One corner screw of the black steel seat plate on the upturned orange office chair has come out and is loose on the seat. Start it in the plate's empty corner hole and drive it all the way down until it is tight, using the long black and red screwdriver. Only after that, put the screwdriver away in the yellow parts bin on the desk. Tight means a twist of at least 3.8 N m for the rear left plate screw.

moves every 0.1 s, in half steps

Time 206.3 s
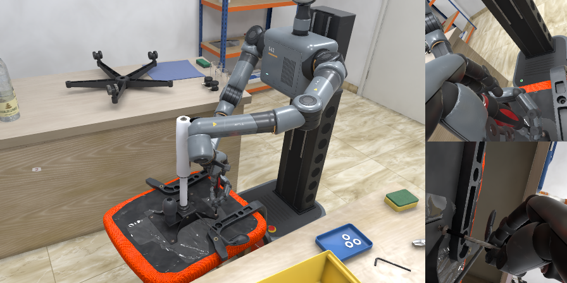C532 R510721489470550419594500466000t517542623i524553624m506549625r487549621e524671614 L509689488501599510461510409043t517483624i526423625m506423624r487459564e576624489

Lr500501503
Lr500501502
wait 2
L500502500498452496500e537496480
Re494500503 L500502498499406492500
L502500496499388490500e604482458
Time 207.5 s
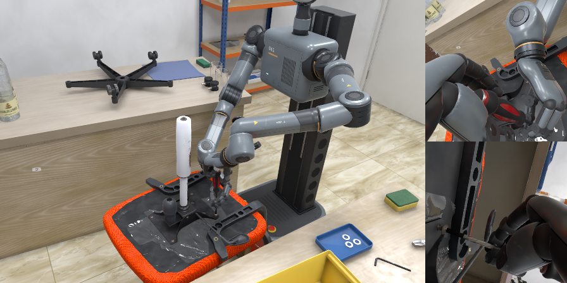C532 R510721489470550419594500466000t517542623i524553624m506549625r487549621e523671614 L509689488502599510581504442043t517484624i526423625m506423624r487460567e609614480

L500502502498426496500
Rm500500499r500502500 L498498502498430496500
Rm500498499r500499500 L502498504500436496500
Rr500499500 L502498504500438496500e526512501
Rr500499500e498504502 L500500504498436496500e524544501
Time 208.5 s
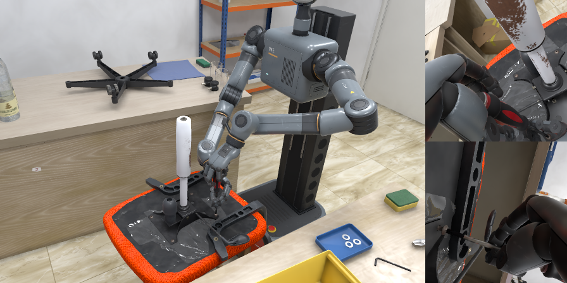C532 R510721489470550419594500466000t517542623i524553624m506549625r487548621e523671615 L509689488501599511572492569041t517482624i526424625m506424624r487460567e612623481

L498498500497390490500t500494500i500503500m500503500r500500499
L500498502497426492500t500497500r500499500e432526512
L500500504499470494500t500496500m500502500
Lt499500500r500500501
L502500500i500501500m500501500
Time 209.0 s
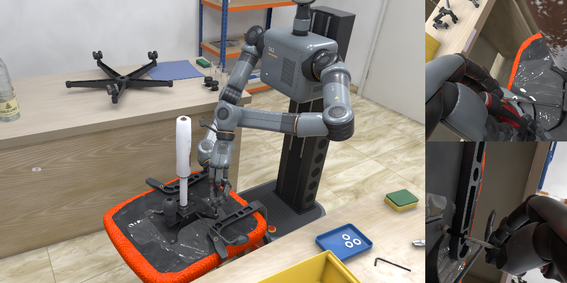C532 R510721489470550419594500465000t517542623i524553624m506549625r487547621e523671615 L509689488501599511514489598034t517478624i526427625m506427624r487459567e600629483

Lt500501500
hold
Lt500496500i500504500m500504500
Lt500490500i499509500m500509500
Lt500489500i499511500m500511500
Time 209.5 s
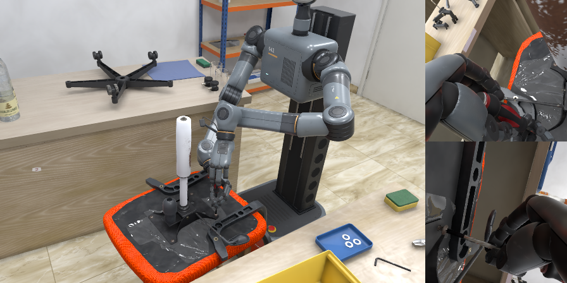C532 R510721489470550419594500466000t517542623i524553624m506549625r487547621e523671615 L509689488501599511515489598030t517477624i526430625m506429624r487460567e600629482

Lt500497499i500501500m500501500r500500499
L500502500500518502500t501492497i500502498m500500498r500500497
L500504500501562506500t502486496i500504498m500502498
L502504500503600510500t501490497r500500497
L504502500503614510500t499490497i499507498r500500497e586450490
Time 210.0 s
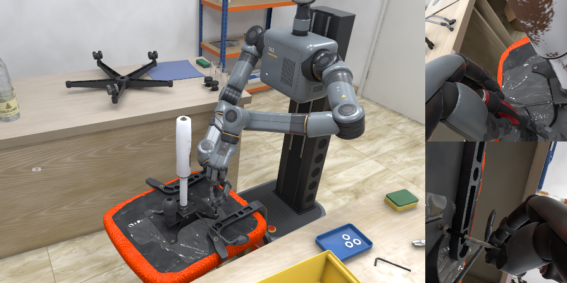C532 R510721489470550419594500465000t517542623i524553624m506549625r487547621e523671615 L509689488501599511552490585022t519472623i525432625m506434624r487460564e609625481

L504502500503614510500t498489497i499508498m500504499r500500497
L502502500503604510500t498488497r500500497e542452499
Re498500502 L500502498503594512500r500500497e516438498
Re496506502 L502502498503584510500e492434497
L503500494501570508500r500499497
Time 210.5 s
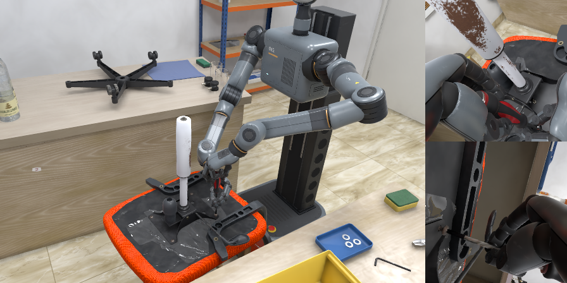C532 R510722489470550419594500466000t517542623i524553624m506549625r487547621e523671615 L509689489502599510600497509022t519472623i525432624m506434624r487460559e617610480

L498502496501564506500
L500502498501564506500e472496499
L500500502501570506500t497488497r500499499
L500500502501576506500
L500502504503582506500
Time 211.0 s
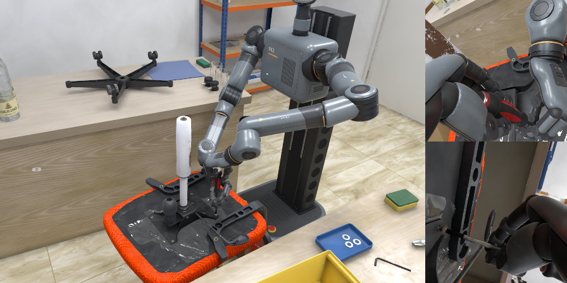C532 R510721489470550419594500465000t517542623i524553624m506549625r487547621e523671615 L509689488501600510586504449021t517471623i525432624m506435623r487458557e610611480

L500502502503596506500
Rt500506498m500497499 L500502502501610508500e406546515
Rt501508497i500495498r500499499 L498502502501616510500
Rt501509497i499494498 L498502502501618508500e381528536
Rt501510496i499493497m500496498 L500502502501618508500
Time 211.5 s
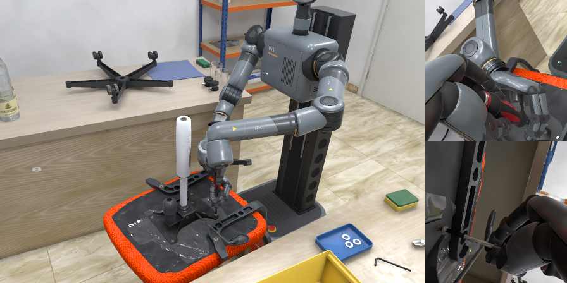C532 R510721489470550419594500465000t517543623i524553624m506549625r488546620e523671614 L509689488500599511504511401021t517471623i525432624m506435623r487458557e586622484

Rt501512495i499492497 L500500502501610508500t499492498i500507499m500501500r500499500e402506545
Rt501507497i500495498m500497498r500501500 L500500500500570504500t500497500i500502500r500499500
Rt501508497i499494498 Lt500501500i500499500m500499500r500501500
Rt501509497i499493498m500496498 L502500498t500502500r500501500
Rt501511496i499491497 Lt500502500i500499500m500497500
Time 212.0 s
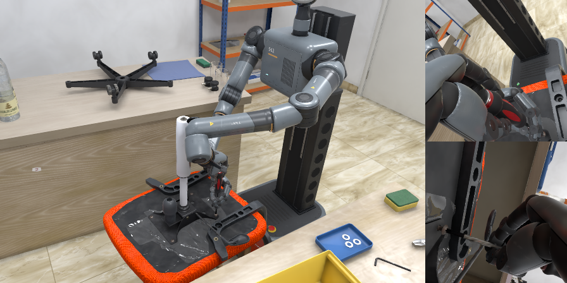C532 R510721488470550419594500465000t517543623i524554625m506549625r487547620e523672615 L509689488501599511453510412024t517473623i526430625m506434623r487458557e573623490

Rt502512495i499490496m500495497 Lt500502500i500498500m500497500
Rt501508497i499494497m500496498 Lt500506500i501494500m500494500r500500502
Rt501504499i500496499m500497499r500501501 Lt500509500i501492500m500491501r500501505
Li500495500m500491501r500501505
Li500499500m500495501r500501506
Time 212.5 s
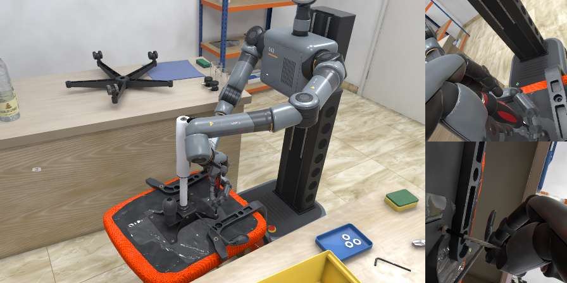C532 R510721489470550419594500465000t517542623i524553625m506548625r487548621e523672615 L509689488501599511453510412040t517481623i526423625m506425624r487459561e573623490

Ri500495498 Lt500502500r500501505
Rr500499500
Lr500500502
hold
L500500502500494500500
